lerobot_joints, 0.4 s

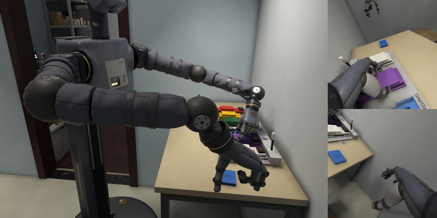R joints 90 47 -96 74 98 -48 -11, 671 -261 982, 0 -1 -100, 82 57 0, 79, tips 15 0 125, 24 93 126, 6 94 126, -10 40 66, -21 39 60. L joints 67 36 -74 46 119 -80 -61, 586 247 869, -36 -14 -92, -36 93 -1, 30, tips 17 -16 124, 15 -78 125, 6 -45 62, -10 -43 56, -22 -42 51. Torso joints 706. Base. Camera 730 -745 1346, -44 83 -34, 89 46 -1
{"right_j1.pos": 90.4, "right_j2.pos": 47.1, "right_j3.pos": -96.0, "right_j4.pos": 74.1, "right_j5.pos": 98.0, "right_j6.pos": -48.2, "right_j7.pos": -10.8, "right_grip.pos": 82, "right_thumb_x.pos": 15.1, "right_thumb_y.pos": -0.3, "right_thumb_z.pos": 124.6, "right_index_x.pos": 23.8, "right_index_y.pos": 93.3, "right_index_z.pos": 125.7, "right_middle_x.pos": 6.4, "right_middle_y.pos": 94.2, "right_middle_z.pos": 125.6, "right_ring_x.pos": -9.9, "right_ring_y.pos": 40.0, "right_ring_z.pos": 66.2, "right_little_x.pos": -21.4, "right_little_y.pos": 38.7, "right_little_z.pos": 59.8, "left_j1.pos": 67.3, "left_j2.pos": 36.2, "left_j3.pos": -73.6, "left_j4.pos": 46.1, "left_j5.pos": 118.5, "left_j6.pos": -80.2, "left_j7.pos": -60.9, "left_grip.pos": 31, "left_thumb_x.pos": 16.8, "left_thumb_y.pos": -16.5, "left_thumb_z.pos": 124.3, "left_index_x.pos": 15.2, "left_index_y.pos": -78.4, "left_index_z.pos": 124.9, "left_middle_x.pos": 6.4, "left_middle_y.pos": -44.7, "left_middle_z.pos": 62.4, "left_ring_x.pos": -10.2, "left_ring_y.pos": -42.6, "left_ring_z.pos": 55.9, "left_little_x.pos": -21.7, "left_little_y.pos": -41.8, "left_little_z.pos": 51.0, "t1.pos": 705.6, "forward.pos": 0.0, "left.pos": 0.0, "turn_left.pos": 0.0}

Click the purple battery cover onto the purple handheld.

{"right_j1.pos": 90.4, "right_j2.pos": 47.2, "right_j3.pos": -96.0, "right_j4.pos": 74.2, "right_j5.pos": 97.9, "right_j6.pos": -48.2, "right_j7.pos": -10.8, "right_grip.pos": 83, "right_thumb_x.pos": 15.0, "right_thumb_y.pos": -0.3, "right_thumb_z.pos": 124.6, "right_index_x.pos": 23.8, "right_index_y.pos": 93.5, "right_index_z.pos": 125.7, "right_middle_x.pos": 6.3, "right_middle_y.pos": 94.5, "right_middle_z.pos": 125.5, "right_ring_x.pos": -9.9, "right_ring_y.pos": 40.1, "right_ring_z.pos": 66.1, "right_little_x.pos": -21.2, "right_little_y.pos": 38.7, "right_little_z.pos": 59.8, "left_j1.pos": 67.5, "left_j2.pos": 36.6, "left_j3.pos": -73.5, "left_j4.pos": 46.9, "left_j5.pos": 118.4, "left_j6.pos": -80.3, "left_j7.pos": -60.2, "left_grip.pos": 35, "left_thumb_x.pos": 17.3, "left_thumb_y.pos": -13.7, "left_thumb_z.pos": 124.3, "left_index_x.pos": 15.5, "left_index_y.pos": -81.9, "left_index_z.pos": 124.8, "left_middle_x.pos": 6.4, "left_middle_y.pos": -44.7, "left_middle_z.pos": 62.4, "left_ring_x.pos": -10.5, "left_ring_y.pos": -42.5, "left_ring_z.pos": 56.0, "left_little_x.pos": -21.3, "left_little_y.pos": -41.8, "left_little_z.pos": 51.1, "t1.pos": 705.5, "forward.pos": 0.0, "left.pos": 0.0, "turn_left.pos": 0.0}
